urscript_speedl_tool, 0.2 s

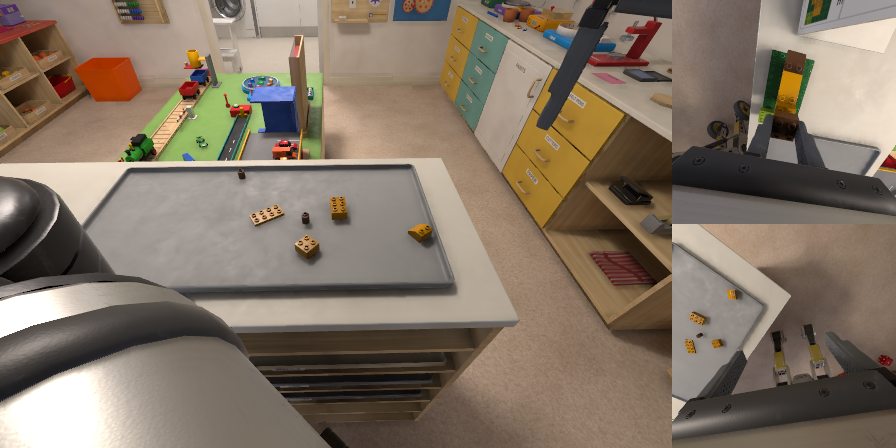R 228 113 202, 0 100 0, 76 0 -65, 110. L -588 273 271, 0 100 -1, 0 1 100, 30. Base. Head 40 46. Camera 430, 0 72 70, 100 0 0

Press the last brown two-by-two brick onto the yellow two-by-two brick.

speedl(in_tool([0.000, 0.000, 0.000, 0.00, 0.00, 0.00]), a=5) # right
rq_move(0) # right
speedl(in_tool([0.000, 0.000, 0.000, 0.00, 0.00, 0.00]), a=5) # left
rq_move(255) # left
set_base([0.000, 0.000, 0.00])
set_head([0.00, 0.00])
